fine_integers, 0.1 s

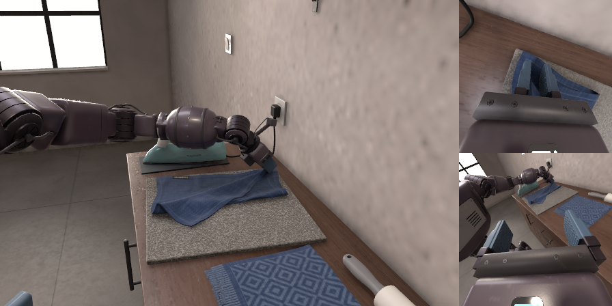R 537 -61 1164, -25 97 -7, 97 24 -8, 94. L 451 829 907, 39 51 -76, 80 -61 0, 19. Camera 832 -159 1395, -43 81 -39, 88 47 1
53723,-6123,116417,-11114,-13183,-9362,9400,45052,82941,90689,-24142,-11954,-8854,1916

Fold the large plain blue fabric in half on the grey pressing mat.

53721,-6124,116416,-11114,-13184,-9362,9400,44761,83293,90739,-24149,-11937,-8853,1916
